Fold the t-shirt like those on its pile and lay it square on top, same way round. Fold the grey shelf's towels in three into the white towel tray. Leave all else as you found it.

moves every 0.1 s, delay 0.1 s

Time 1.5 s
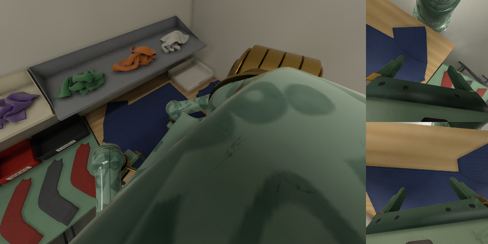C560 R493671335499600500446500416110e561590335 L447648272500600500446500416110e457611203 E443560

hold
E510494
E536480
E569462
E595447
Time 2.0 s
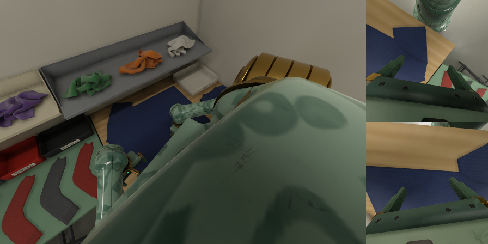C557 R500672334499600500440500420110e568591330 L450649276500600500440499420110e455612206 E447557

E604442
E592449
E561466
hold
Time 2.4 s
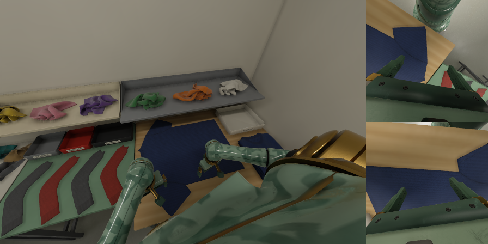C545 R537676326499600500415500447110e599595297 L469652289500600500415499447110e448615223 E469546

hold
hold
hold
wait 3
Le494499503
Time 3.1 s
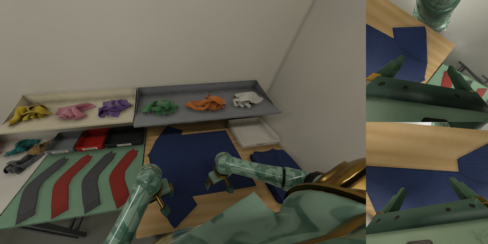C542 R547677321499600500410500457110e605596285 L475654292500600500410499457110e448616228 E475542

Le489499505
hold
hold
hold
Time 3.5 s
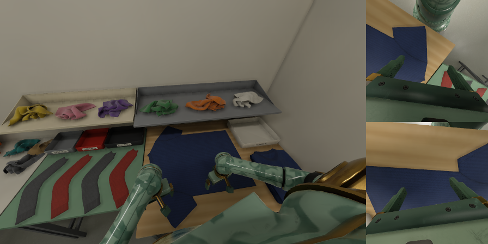C542 R547677321499600500410500457110e605596285 L475654292499600500410499457110e445616229 E475542

hold
B499498498
B496493495
B493488491
B491484488
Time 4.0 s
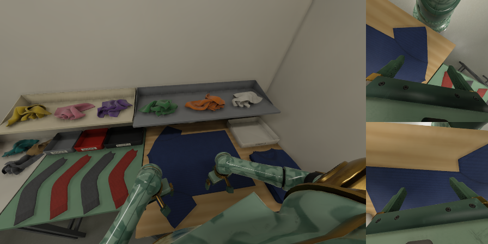C542 R547677321500600500410500457110e607596285 L475654292500600500410500457110e446616229 E475542

L502499499 B488480484
B486477481
B484474479
B482470477
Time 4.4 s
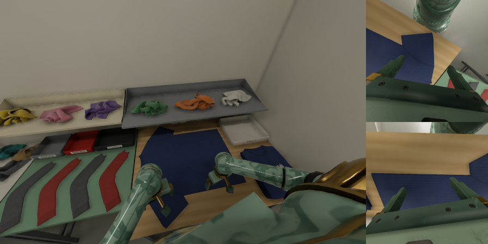C542 R547677321499600500410500457110e605596285 L475653292500600500410500457110e445616229 E475542

B481468475
B480466473
B479466472
B479465472
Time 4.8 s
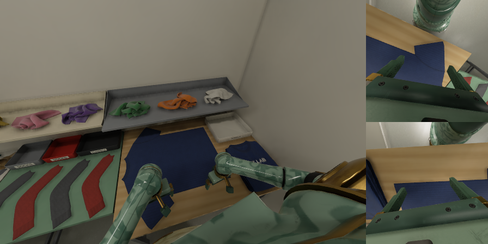C542 R547677321499600500410500457110e605596285 L475653292500600500410499457110e445616229 E475542

R500499499 B479466473
B480467474
B481469475
B483471477
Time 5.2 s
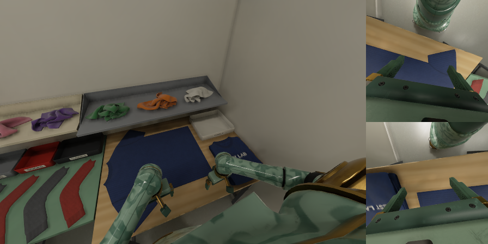C542 R547677321499600500410500457110e608596284 L475653292499600500410499457110e447616229 E475542

B484473479
B486477482
B488481484
B491485488
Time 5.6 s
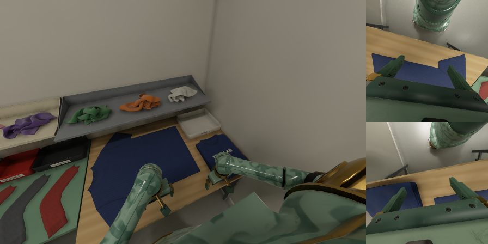C542 R547677321499600500410499457110e607596284 L475653292499600500410499457110e446616229 E475542

B494489492
B497494495
hold
hold
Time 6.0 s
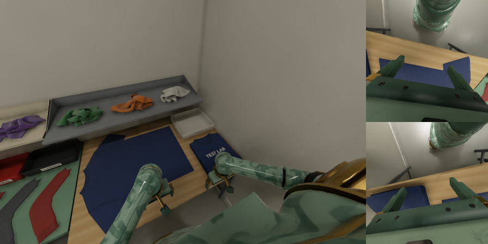C542 R547677321499600500410499457110e605596285 L475653292499600500410499457110e444616229 E475542

hold
hold
hold
R497501503500496500460 L495500498500504500460
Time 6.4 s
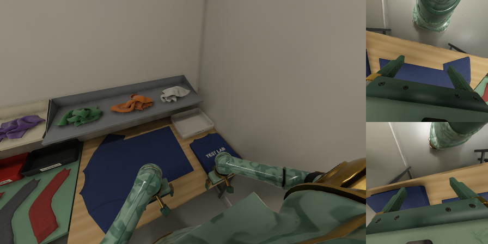C542 R547677321499600500410500457110e605596285 L475653292500600500410499457110e445616229 E475542

R493502506500492500460 L488500496500508500460
R490503509500488500460 L482499495500512500460
R488503512500485500468 L479499493500515500470
R488504513500484500500 L478499493500516500500
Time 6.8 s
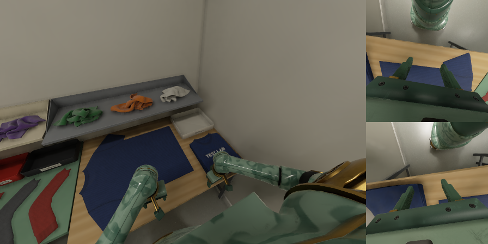C542 R545677322499600500413499450070e603597287 L472653291500600500407499464070e441616228 E475542

R488504512500484500500 L478500493500516500500
R488503513500484500500 L478500493500516500500
R488503512500484500500 L478499493500516500500
R488504512500484500500 L478499493500516500500
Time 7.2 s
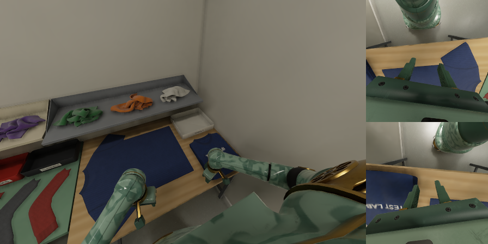C542 R540679328499600500428500431040e597599291 L463653288500600500401500488056e431616224 E475542

R488504512500484500500 L478500493500516500500
R488504513500484500500 L478500492500516500500
R488504513500484500500 L477499493500516500500
R488503512501484500500 L478499493500516500500
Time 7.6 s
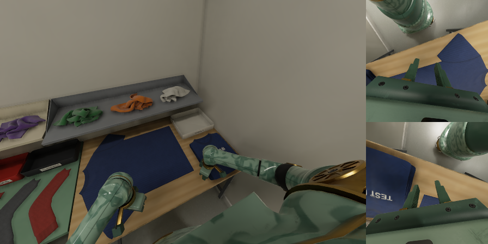C542 R535681333500600500446499416040e590601295 L453653285500600500401500512040e421614221 E475542

R488503512501484500500 L478500493500515500500
R489504513500484500500 L478500493500515501500
R488504513500484500500 L478499493500516500500
R488504512500484500500 L478499493500516500500
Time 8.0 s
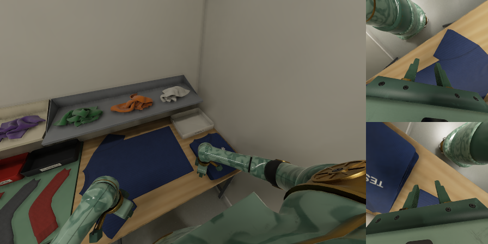C542 R529683340500600500471500404040e584602299 L443653281500600500407500537040e413611217 E475542

R488503512500484500500 L478499493500516500500
R488503513500484500500 L479500492500516500500
R488504512500484500500 L478500492500516500500
R488504512501484500500 L478499493500516501500e488493489
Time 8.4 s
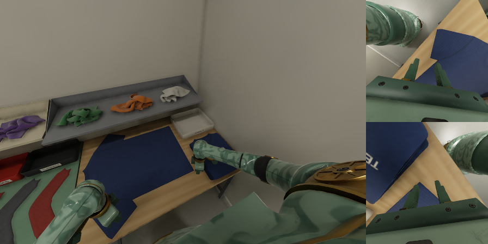C542 R524685345500600499495499400040e576602303 L433653278500600500419500559040e405607212 E475542

R488504512501484500500 L478499493500516501500e489493490
R488503513500484500500 L479500493500516500500e488492489
R489503513500484500500 L478500492500516500500e488491489
R488504512500484500500 L478499493500515500500
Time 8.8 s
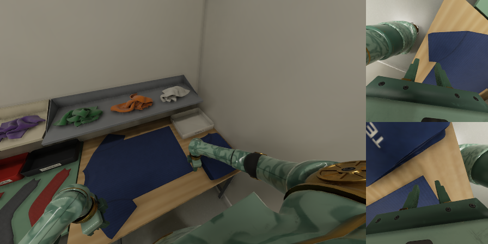C542 R519687350500600500519500402040e568602307 L424652275500600501435500576040e400604207 E475542

R488504511500485500500 L479499493500515500500
R491502510500488500500 L483499494500512500500
R494501507501492500500 L489499496500508500500
R497501503501496500500 L495500498500504500500
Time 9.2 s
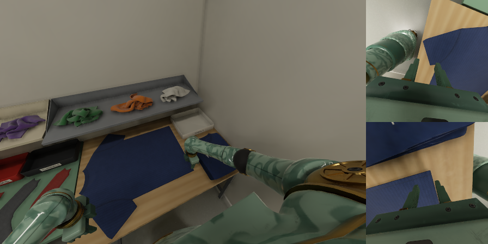C542 R514688355500600499538499408040e559600309 L416652273500600500452500588040e395600203 E475542

hold
hold
hold
R500499500
L500502500e497499502
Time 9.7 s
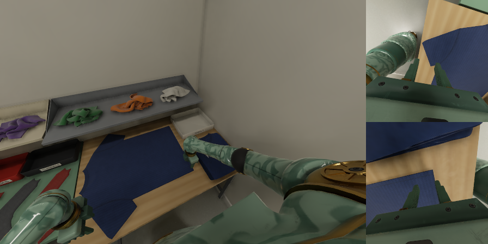C542 R513689356500600500543500410040e558600310 L414652272500600500456500590040e394599202 E475542

L500504500e493498503
Re506506501 L500506499e492500503
Re508508501 L500508500500501500500e493502503
Re509510502 L501511500e493505503
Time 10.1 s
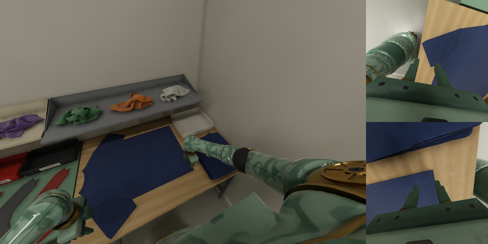C542 R513687356500600500543500410040e559600310 L414652272500600500456500590040e392597203 E475542

R500499500e509511502 L500513500e493507503
Re510513502 L500515500e494509502
Re510514503 L500516499e494511502
Re511515504 L500517499e494513503
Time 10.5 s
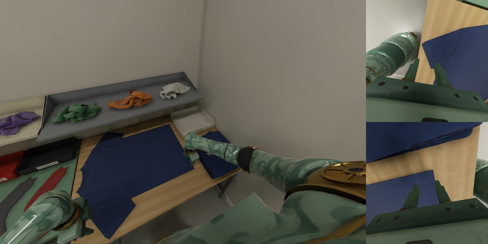C542 R513680355500600500543500410040e563598310 L414652271500600500457500590040e390594203 E475542

R500499500e511516504 L501519500e495515503
Re510516504 L500520500e495516503
Re509516505 L500521500e495516503
Re509516505 L500522500e495517503
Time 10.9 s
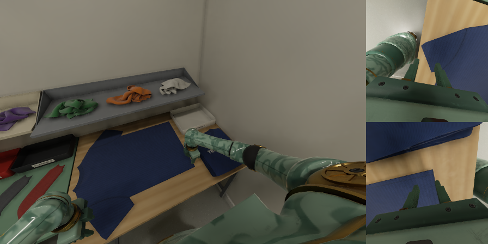C542 R514671354500600500543500410040e568596311 L414652270500600500457500590040e388591203 E475542

Re508516505 L500522500e496518503
Re508516506 L500522499e496518502
Re507515506 L500522499e496518503
R500500500e507515506 L500521500e496517503
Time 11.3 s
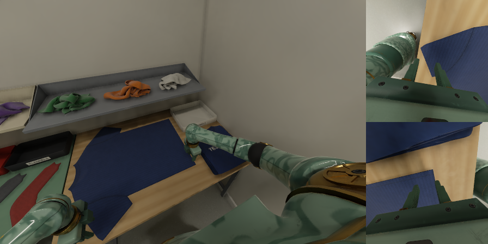C542 R515662353500600501543500410040e573594312 L415653269500600500457500590040e387589203 E475542

Re506514506 L500520500e496517503
Re506514507 L500520500e496517503
Re506514507 L500519500e495517503
R500500500e505514507 L500517500e495516503
